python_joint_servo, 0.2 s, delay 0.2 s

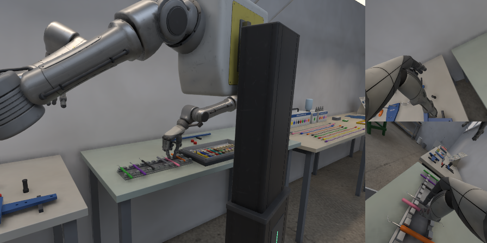R joints 20 54 -74 128 29 -38 5, 357 -101 901, 2 7 -100, 25 97 7, 4, tips 16 36 134, 17 65 136, 7 47 80, -11 43 71. L joints 13 58 -11 143 41 -95 51, 501 337 1174, 0 0 -100, -100 0 0, 104, tips 9 10 133, 25 -112 135, 6 -113 135, -11 -113 131. Torso joints 918. Base. Camera -341 658 1261, 63 -75 -18, -77 -64 2
right.servo_j([0.355, 0.941, -1.297, 2.235, 0.504, -0.671, 0.094])
right.gripper.move(0.004)
right.move_thumb(0.016, 0.036, 0.134)
right.move_index(0.017, 0.065, 0.136)
right.move_middle(0.007, 0.047, 0.080)
right.move_ring(-0.011, 0.043, 0.071)
left.servo_j([0.228, 1.005, -0.191, 2.499, 0.720, -1.655, 0.887])
left.gripper.move(0.104)
left.move_thumb(0.009, 0.010, 0.133)
left.move_index(0.025, -0.112, 0.135)
left.move_middle(0.006, -0.113, 0.135)
left.move_ring(-0.011, -0.113, 0.131)
torso.move(0.918)
base.move(0.000, 0.000, 0.000)

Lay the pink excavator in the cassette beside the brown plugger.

right.servo_j([0.336, 0.923, -1.308, 2.173, 0.498, -0.626, 0.065])
right.gripper.move(0.005)
right.move_thumb(0.016, 0.035, 0.135)
right.move_index(0.017, 0.065, 0.135)
